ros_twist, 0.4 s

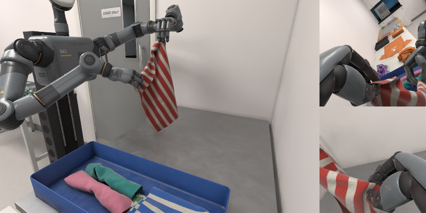R 508 25 1110, 13 84 -52, 99 -14 1, 0, tips 18 45 120, 24 58 124, 6 58 123, -13 54 121. L 565 146 1289, 8 -38 -92, -18 90 -39, 0, tips 17 -41 122, 24 -55 124, 6 -54 124, -13 -51 121. Base. Camera 975 -640 1260, -45 83 -32, 88 47 0

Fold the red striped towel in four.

right_twist: {linear: {x: 0.000, y: 0.000, z: 0.000}, angular: {x: 0.00, y: 0.00, z: 0.00}}
right_gripper: {position: 0.000}
right_thumb: {thumb_x: 0.000, thumb_y: 0.000, thumb_z: 0.000}
right_index: {index_x: 0.000, index_y: 0.000, index_z: 0.000}
right_middle: {middle_x: 0.000, middle_y: 0.000, middle_z: 0.000}
right_ring: {ring_x: 0.000, ring_y: 0.000, ring_z: 0.000}
left_twist: {linear: {x: 0.009, y: -0.005, z: 0.003}, angular: {x: -0.05, y: 0.00, z: 0.24}}
left_gripper: {position: 0.000}
left_thumb: {thumb_x: 0.000, thumb_y: -0.003, thumb_z: 0.000}
left_index: {index_x: 0.000, index_y: 0.003, index_z: 0.000}
left_middle: {middle_x: 0.000, middle_y: 0.000, middle_z: 0.000}
left_ring: {ring_x: 0.000, ring_y: 0.003, ring_z: 0.000}
cmd_vel: {linear: {x: 0.000, y: 0.000}, angular: {z: 0.000}}
